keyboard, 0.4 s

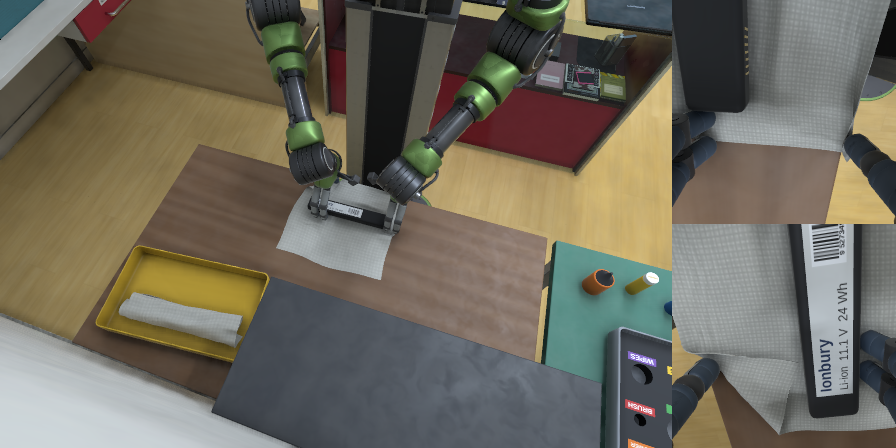R -41 886 572, 0 100 0, -35 0 -94, 99, tips 0 -56 145, 12 60 146, -12 60 146. L 137 885 526, 0 100 0, 35 0 94, 91, tips 0 52 145, 12 -55 146, -12 -56 147. Base. Camera 902, -2 88 48, 100 2 0

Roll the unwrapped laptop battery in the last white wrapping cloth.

R> d1 w5 z11 thumb 0 -7 0 index 0 4 0 L> d1 w3 z7 thumb 0 4 0 index 0 1 1 middle 0 -3 0
